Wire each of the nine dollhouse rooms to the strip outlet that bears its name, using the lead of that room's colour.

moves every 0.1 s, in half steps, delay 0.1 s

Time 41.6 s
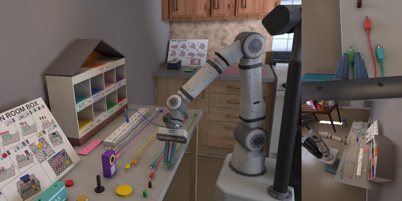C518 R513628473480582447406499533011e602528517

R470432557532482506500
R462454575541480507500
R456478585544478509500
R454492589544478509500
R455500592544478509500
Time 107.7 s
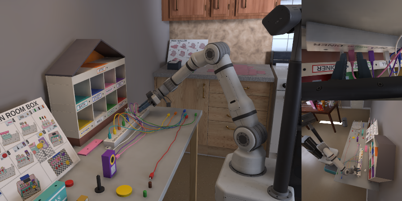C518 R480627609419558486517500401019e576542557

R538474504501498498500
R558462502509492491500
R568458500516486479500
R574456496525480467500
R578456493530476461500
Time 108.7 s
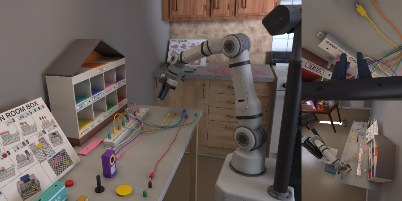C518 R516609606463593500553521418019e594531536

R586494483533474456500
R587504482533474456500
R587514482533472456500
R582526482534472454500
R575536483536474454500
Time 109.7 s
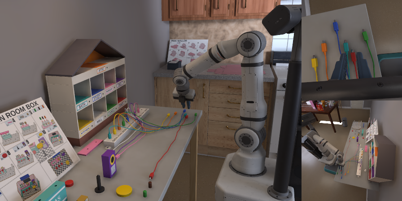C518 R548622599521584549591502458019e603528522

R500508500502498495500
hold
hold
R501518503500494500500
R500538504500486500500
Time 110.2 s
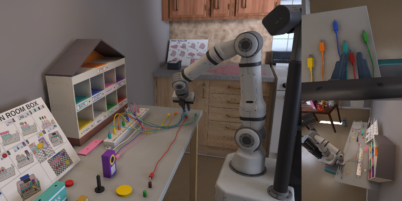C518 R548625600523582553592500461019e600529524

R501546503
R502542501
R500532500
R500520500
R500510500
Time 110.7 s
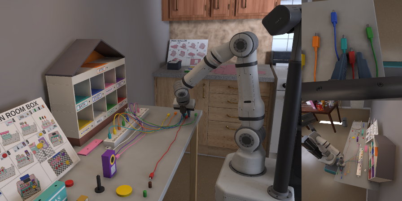C518 R548635600520582554594499465019e596529526

hold
R500502500
R500502500500500500481
hold
hold
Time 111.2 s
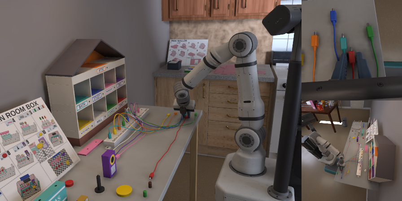C518 R548635600520582554594500465014e596529527

hold
hold
R501500498500500500500
hold
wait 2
R502498501
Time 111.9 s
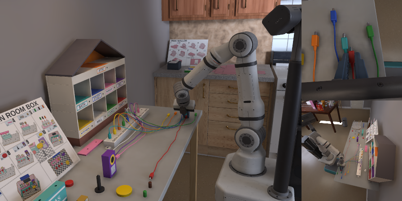C518 R548635600520582554594500465011e596529527

R500480500
R497456501499500502500
R489434506491506511500
R476424514482514521500
R457434523473522532500
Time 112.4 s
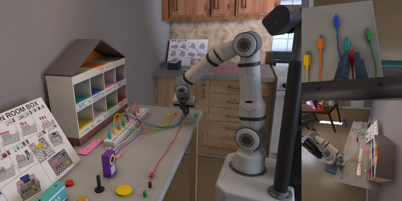C518 R547627600518584551593502464011e600529524

R441450531468526538500
R428470538466528542500
R423486540465528544500
R419496539465528544500
R419500540465526544500
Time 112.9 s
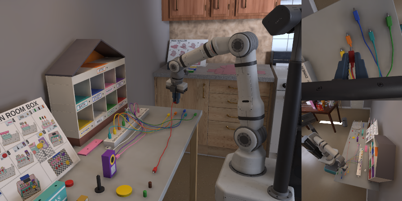C518 R532616608496597524579517441011e596530531

R419502540465528544500
R421502539465528544500
R420504537465528544500
R417506533465528544500
R414508525463528543500
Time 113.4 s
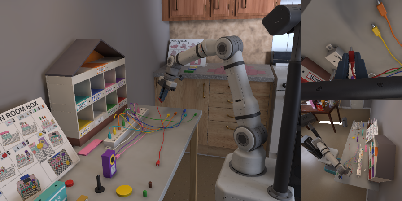C518 R511616619461592498554521418011e587535548

R416510517463528543500
R420514508465528544500
R427516502466528542500
R443514496472524534500
R459512493478518525500
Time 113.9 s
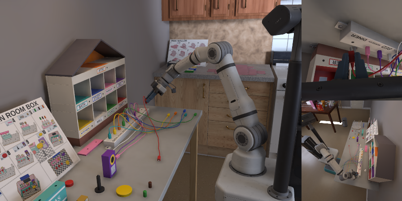C518 R490618623428568486526508404011e580542560

R479506493487510514500
hold
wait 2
R501500498
hold
R500500496
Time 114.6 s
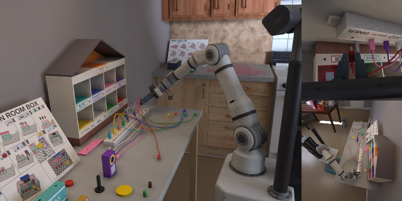C518 R484620622419557486517500402011e578544562

hold
hold
hold
R503510499
R504518495
R503522497
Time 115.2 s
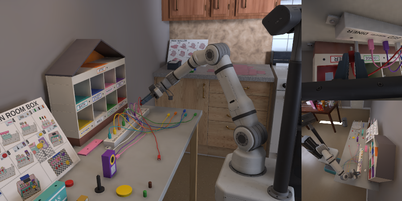C518 R484620622419557486517500402011e578543562

R501518498
R500520500
R500522500
R500522500
R502524501
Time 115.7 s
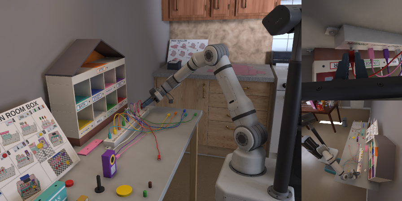C518 R485626621419556486517500402011e577545564

R500526500
R500526500
hold
R500520500
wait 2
R500508500
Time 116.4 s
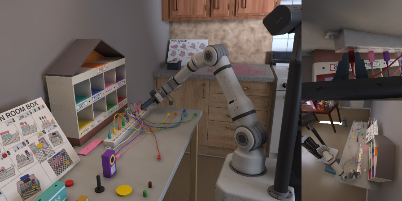C518 R485627621418555486517500402011e577545565

R500498500
R500496500
hold
hold
R500498500500500500510
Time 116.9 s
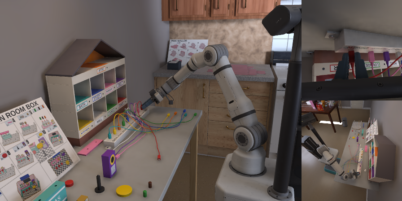C518 R485627621419557486517500402011e577545564

R500500500500500500508
hold
hold
hold
hold
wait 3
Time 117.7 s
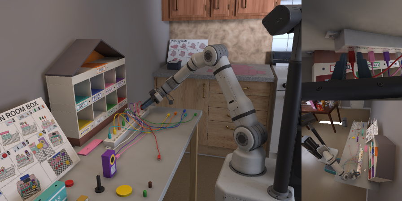C518 R485627621419557486517500402019e577545564

R502500501
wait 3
R518486504
R541472505503498499500
R566458503509494491500
R578454497515488480500
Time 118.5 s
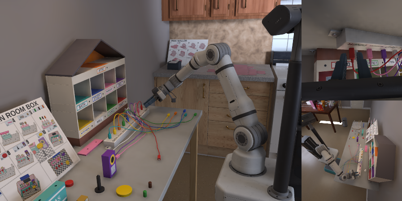C518 R491623622420558486518501402019e579543563

R585454492525480469500
R586458488531476459500
R588460484535474456500
R589462482535472456500
R592470480534472454500
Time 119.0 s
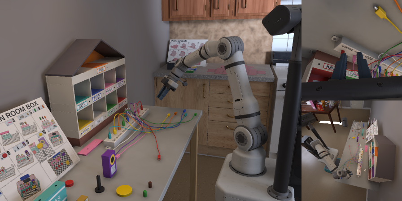C518 R515611619448585492542517411019e591534547

R592478480534474454500
R593486478536474454500
R595494479535472456500
R595504479533472456500
R595512479534474454500
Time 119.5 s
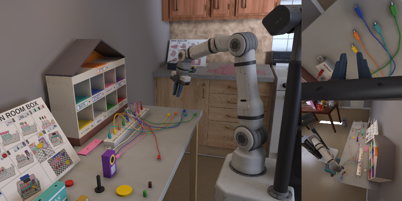C518 R537608614481598511566521428019e598530534

R593522478534474454500
R588532480535472456500
R575546485535472456500
R556556488533474456500
R530554491527480464500
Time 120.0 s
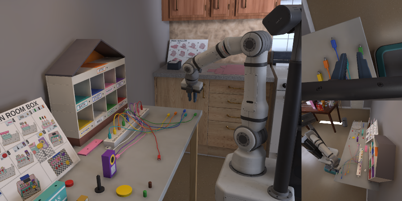C518 R559617609513591540587509451019e607528520

R511542496520484474500
R503522499511492485500
R500508500
hold
hold
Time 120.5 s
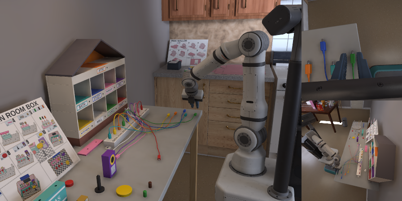C518 R562624608523582552591500460019e605528521

R502520501500502500500
R502538501500506500500
R502546501
R500540500
R500530500
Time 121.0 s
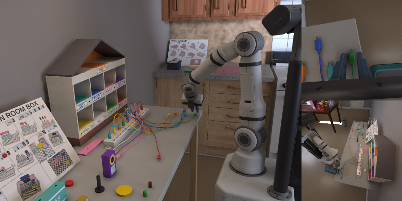C518 R562631609525582551590500457019e601529525

R500520500
R500510500
R502504501
R500502500
hold
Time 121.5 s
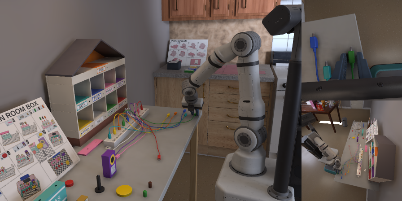C518 R562635609525582552590500457019e599529527

R500500500
R500500500500500500481
hold
hold
hold
hold
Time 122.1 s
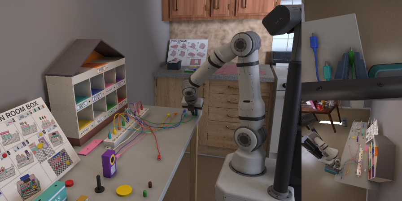C518 R562636609525582552590500457011e599529527

hold
R500470500
R497436501500498500500
R483406499499490502500
R462398496500478500500
R434406491500466500500
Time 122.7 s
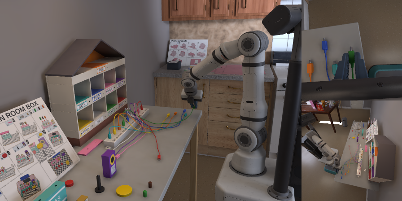C518 R560621609522582552592500462011e604528522

R411424489500458500500
R394446488500456500500
R384460486500454500500
R382466485499454502500
R381466487499454502500
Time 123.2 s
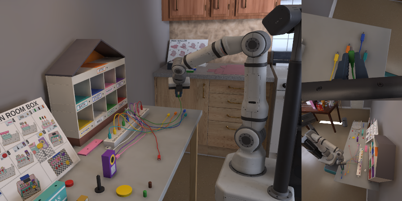C518 R534605605501582557600499499011e606528519

R381468487501454503500
R380470489501454503500
R379476492499456502500
R377482496499456502500
R376488499500454500500
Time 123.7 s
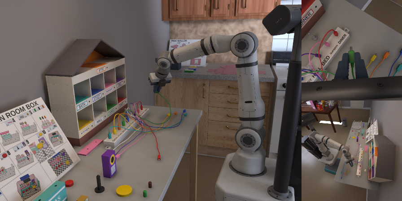C518 R503597602478582552592500538011e596529525

R377494500499454502500
R378506505499454502500
R380522508501454503500
R392548511501454503500
R411574513499456502500
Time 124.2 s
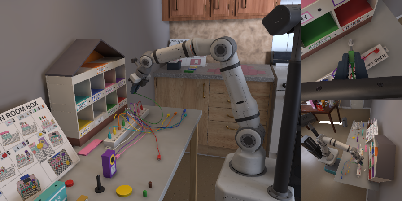C518 R471598602459582539569500573011e578534534

R437592514499456502500
R459596513499456502500
R478578510499464502500
R488556508500474500500
R495530502500486500500
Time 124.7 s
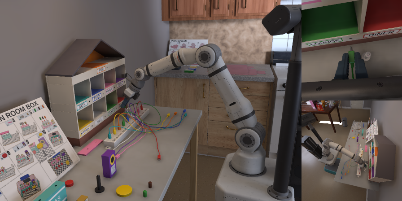C518 R458620605447582521538501592011e565542545

hold
hold
hold
R492500508
R484500512
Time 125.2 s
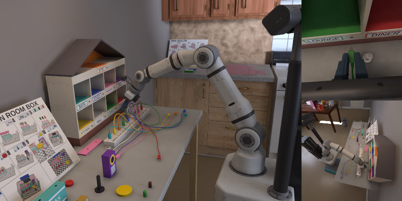C518 R457622605446582519535501594011e563544547

R482500512
R483500508
R482498507
R479500508
R480500506
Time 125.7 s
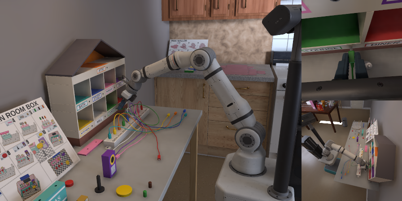C518 R453622608447582519535501594011e560546549

R479498508
R478500510
R481500509
hold
R482500507
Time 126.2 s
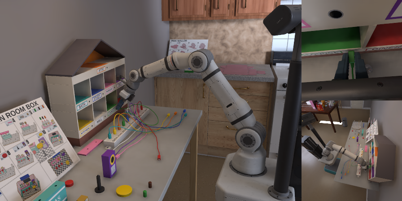C518 R451622608448583518534501594011e557549550

hold
hold
R492500503
R502500501
R504500500
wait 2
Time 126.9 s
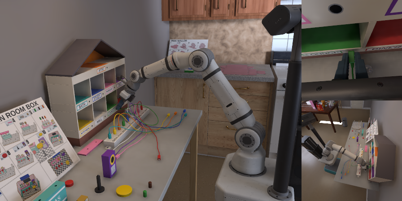C518 R451622608446582519534501594011e558548550

R502500501500500500510
R502500501500500500508
R500500500
R500500500
hold
hold
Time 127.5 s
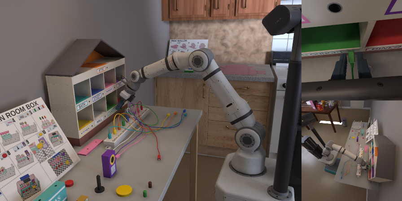C518 R451623608446582519534501594019e558548550

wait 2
R518474495
R536446488500498500500
R556418481500492500500
R568412475500484500500
R583416471500476500500
